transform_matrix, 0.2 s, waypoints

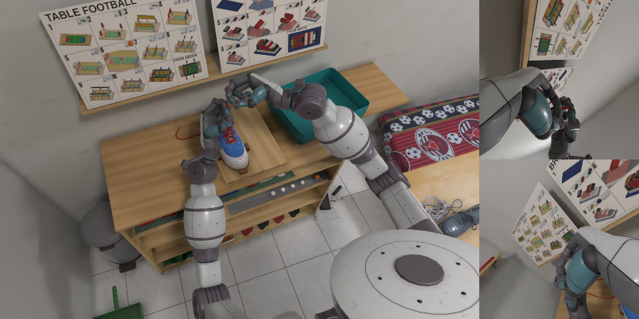R 795 66 1160, 0 99 -17, 100 0 1, 0, tips 24 50 134, 28 65 137, 8 56 79. L 796 62 1128, -14 -64 76, -99 7 -12, 0, tips 24 -48 133, 28 -64 135, 9 -55 82. Base. Camera 176 271 1826, 51 -20 -84, -37 -93 0
right matrix: -0.007 1.000 -0.001 0.795 0.169 0.002 0.986 0.066 0.986 0.007 -0.169 1.160; gripper: 0.000; thumb: 0.024 0.050 0.134; index: 0.028 0.065 0.137; middle: 0.008 0.056 0.079
left matrix: -0.019 -0.990 -0.138 0.796 0.765 0.075 -0.640 0.062 0.644 -0.117 0.756 1.128; gripper: 0.000; thumb: 0.024 -0.048 0.133; index: 0.028 -0.064 0.135; middle: 0.009 -0.055 0.082
base: 0.000 0.000 0.000

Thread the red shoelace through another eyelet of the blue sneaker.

right matrix: -0.008 1.000 -0.001 0.795 0.169 0.002 0.986 0.066 0.986 0.007 -0.169 1.160; thumb: 0.025 0.060 0.129; index: 0.030 0.054 0.130
left thumb: 0.025 -0.058 0.128; index: 0.030 -0.054 0.129; middle: 0.009 -0.056 0.079
